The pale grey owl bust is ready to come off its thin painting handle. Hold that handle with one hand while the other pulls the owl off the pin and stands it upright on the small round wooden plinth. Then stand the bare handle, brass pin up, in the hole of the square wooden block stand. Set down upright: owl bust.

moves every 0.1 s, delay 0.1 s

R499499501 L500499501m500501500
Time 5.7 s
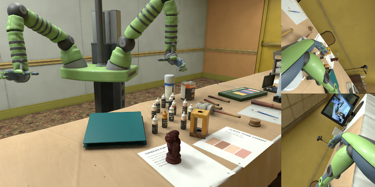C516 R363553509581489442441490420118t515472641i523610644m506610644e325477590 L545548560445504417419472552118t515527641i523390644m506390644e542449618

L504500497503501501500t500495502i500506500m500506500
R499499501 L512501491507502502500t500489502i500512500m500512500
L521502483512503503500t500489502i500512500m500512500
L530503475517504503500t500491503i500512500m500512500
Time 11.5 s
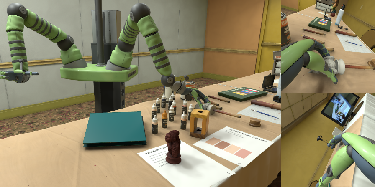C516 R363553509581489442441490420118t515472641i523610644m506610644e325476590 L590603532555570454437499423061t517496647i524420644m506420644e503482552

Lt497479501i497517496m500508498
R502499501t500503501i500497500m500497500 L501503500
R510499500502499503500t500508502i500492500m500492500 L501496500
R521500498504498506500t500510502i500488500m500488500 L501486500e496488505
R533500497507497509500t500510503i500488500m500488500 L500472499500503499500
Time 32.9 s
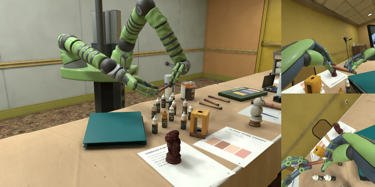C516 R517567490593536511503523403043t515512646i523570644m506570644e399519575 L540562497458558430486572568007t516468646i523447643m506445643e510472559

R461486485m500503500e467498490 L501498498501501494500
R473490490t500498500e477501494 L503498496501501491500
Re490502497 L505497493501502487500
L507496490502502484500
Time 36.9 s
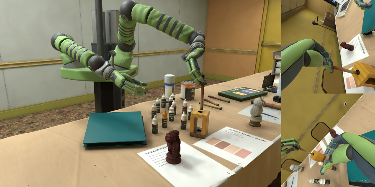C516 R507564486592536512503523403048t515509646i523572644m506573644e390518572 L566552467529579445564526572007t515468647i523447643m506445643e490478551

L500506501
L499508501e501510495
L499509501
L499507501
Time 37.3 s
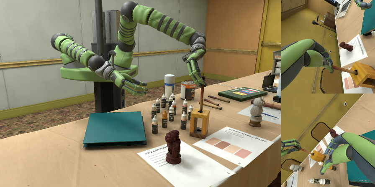C516 R507563486592536512503523403048t515509646i523572644m506573644e390518572 L566555467528579446564527572007t515468647i523447643m506445643e490480550

hold
hold
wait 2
L499505502
L499513502500500501500
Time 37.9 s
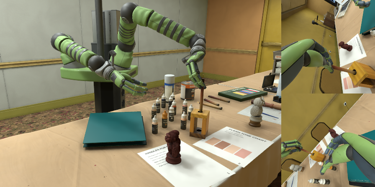C516 R507563486592536512503523403048t515509646i523572644m506573644e390518572 L566556467528579446564527572007t515468647i523447643m506445643e490481550

L499522502
L499529501
L499533501
L499534501e505524491
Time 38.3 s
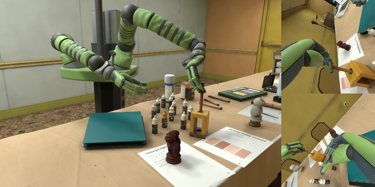C516 R507564486592536512503523403048t515509646i523572644m506573644e390518572 L566563467527580446564527572007t515468647i523447643m506445643e492485548

L500532502
L499527502
L499521501
L499515501
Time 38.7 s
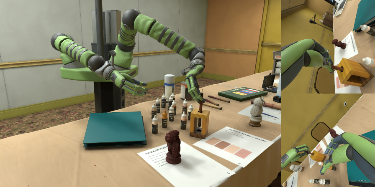C516 R507564486592536512503523403048t515509646i523572644m506573644e390518572 L566573467527579446564527572007t515468647i523447643m506445643e493491546

L500509501
hold
hold
L499499501
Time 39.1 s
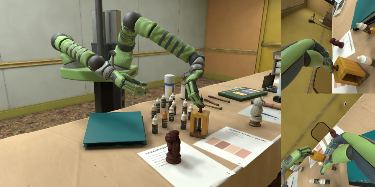C516 R507563486592536512503523403048t515509646i523572644m506573644e390518572 L566577467527579446564527572007t515468647i523447643m506445643e494492546

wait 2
L499501501
L499503502
L500505502
L500505502t501494499i499504498m500502500
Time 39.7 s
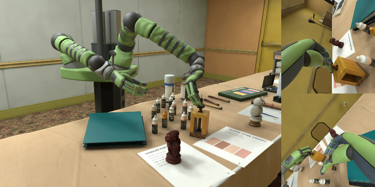C516 R507563486592536512503523403048t515509646i523572644m506573644e390518572 L566577467527579446564527572007t515468647i523447643m506445643e494493546

L500504502t500498500i500501500m500501500
Lt500501500i500499500m500499500
Li500499500
Lt500502501i500498500m500498500
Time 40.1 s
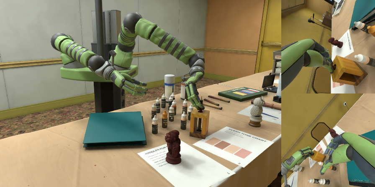C516 R507564486592536512503523403048t515509646i523572644m506573644e390518572 L566579467527579446564527572009t515469646i523446644m506444644e494494545

Lt500503501i500497500m500497500
Lt500508501i500494500m500494500
Lt500509500i500494500m500494500
Lm500497500
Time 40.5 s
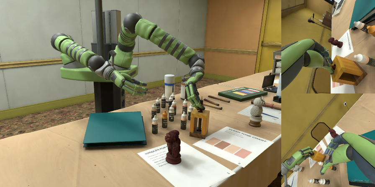C516 R507564486592536512503523403048t515509646i523572644m506573644e390518572 L566579467527579446564527572019t515474648i523441644m506439644e494494545

Lt500504499
L498497502t500505499i500497500m500498500
L493493505t500510499i500491500m500492500
L487487510t500514499i500486500m500487500
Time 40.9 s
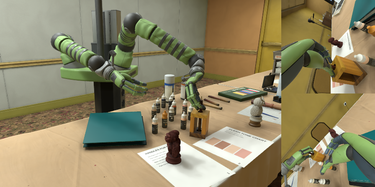C516 R507564486592536512503523403048t515509646i523572644m506573644e390518572 L566579467527580446564527572030t515481647i523437644m506436644e494493545

L480479514t500514499i500487500m500487500e480480504
L476471517e475473507
L475463519501500500500e473468510
L475458519i500499500e474464514
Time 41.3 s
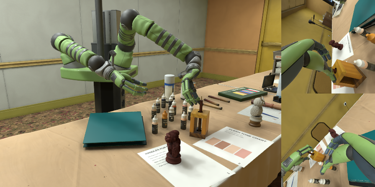C516 R507563486592536512503523403048t515509646i523572644m506573644e390518572 L561573471528579446564527572059t515496646i523422644m506422644e487486547

L478458517e476465515
L481462514e480470514
L487473510
hold
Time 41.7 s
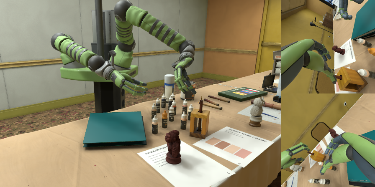C516 R507563486592536512503523403048t515509646i523572644m506573644e390518572 L554561476528580446564527572060t515497646i523422644m506422644e480475552

hold
hold
hold
hold
hold
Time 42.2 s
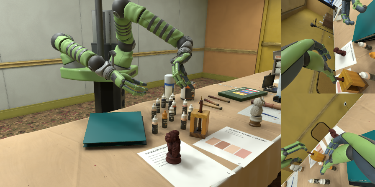C516 R507564486592536512503523403048t515509646i523572644m506573644e390518572 L553559476527580447564526572060t515497646i523422644m506422644e480474552

L499498501
L499497500
hold
hold
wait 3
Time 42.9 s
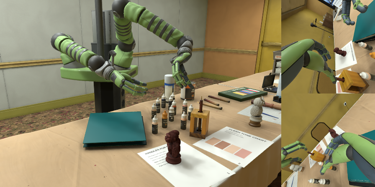C516 R507563486592536512503523403048t515509646i523572644m506573644e390518572 L553559476527580447564526572060t515497646i523422644m506422644e480474553

hold
hold
hold
hold
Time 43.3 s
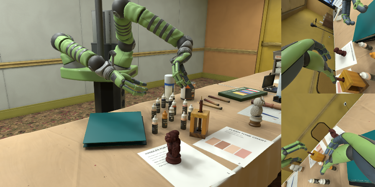C516 R507563486592536512503523403048t515509646i523572644m506573644e390518572 L553559476527580447564526572060t515497646i523422644m506422644e480474553

hold
hold
hold
hold
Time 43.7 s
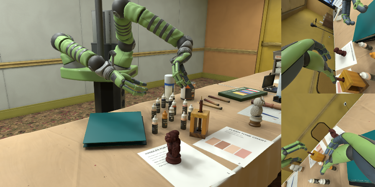C516 R507563486592536512503523403048t515509646i523572644m506573644e390518572 L553559476527580447564526572060t515497646i523422644m506422644e480474553

done
